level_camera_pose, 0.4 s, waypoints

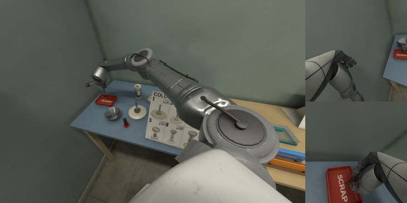R -390 517 632, 0 100 1, -55 -1 83, 13, tips 16 34 134, 26 64 136, 7 64 135, -12 47 60. L -531 140 239, 0 100 0, 64 0 -77, 104, tips 9 10 133, 25 -112 135, 6 -113 135, -11 -113 131. Base. Head -39 44. Camera 613, 0 70 72, 100 0 0
R402629408500600501445499583013t500500500i500500500m500500500r500500500 L367535310500600500564500423104t500500500i500500500m500500500r500500500 B500500500 E500500

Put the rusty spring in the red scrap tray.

R403635408500600501445499583000t500515495i498491497m500494497
